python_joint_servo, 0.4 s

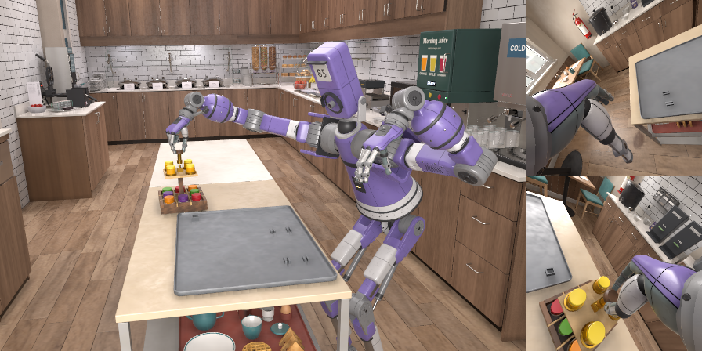R joints 138 68 -82 62 96 -77 -19, 580 -500 239, 0 0 -100, 98 21 0, 16, tips 15 25 124, 15 66 125, 7 45 63, -11 44 55. L joints 157 93 -78 118 94 -97 26, 388 392 300, 0 0 -100, -100 0 0, 96, tips 15 12 123, 21 -106 124, 4 -106 125, -13 -107 122. Torso joints 325. Base. Camera 1301 1219 632, -53 -80 -27, -83 56 -2
right.servo_j([2.410, 1.195, -1.429, 1.076, 1.679, -1.342, -0.327])
right.gripper.move(0.016)
right.move_thumb(0.015, 0.025, 0.124)
right.move_index(0.015, 0.066, 0.125)
right.move_middle(0.007, 0.045, 0.063)
right.move_ring(-0.011, 0.044, 0.055)
left.servo_j([2.738, 1.617, -1.367, 2.065, 1.642, -1.697, 0.453])
left.gripper.move(0.096)
left.move_thumb(0.015, 0.012, 0.123)
left.move_index(0.021, -0.106, 0.124)
left.move_middle(0.004, -0.106, 0.125)
left.move_ring(-0.013, -0.107, 0.122)
torso.move(0.325)
base.move(0.000, 0.000, 0.000)

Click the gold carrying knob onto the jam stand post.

right.servo_j([2.404, 1.187, -1.432, 1.070, 1.671, -1.340, -0.327])
right.gripper.move(0.000)
right.move_thumb(0.016, 0.040, 0.120)
right.move_index(0.017, 0.050, 0.120)
